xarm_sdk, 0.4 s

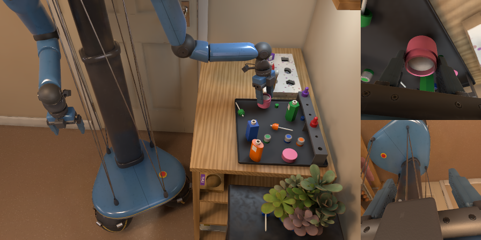R 148 -225 920, -14 2 -99, -35 -94 3, 94. L 308 605 889, 25 7 -97, -26 97 0, 54. Base. Camera 1098 -107 1821, -65 25 -72, 40 91 -5
right.set_servo_cartesian([147.7, -224.6, 920.1, 178.3, 7.8, -20.6])
right.set_gripper_position(850)
left.set_servo_cartesian([307.6, 604.7, 888.7, 179.9, 15.0, -165.1])
left.set_gripper_position(487)
base.move(0.0, 0.0, 0.0)

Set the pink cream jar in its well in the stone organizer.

right.set_servo_cartesian([147.5, -225.2, 920.0, 178.3, 7.8, -20.6])
left.set_servo_cartesian([296.9, 615.7, 997.1, 179.9, 14.9, -161.6])
left.set_gripper_position(433)
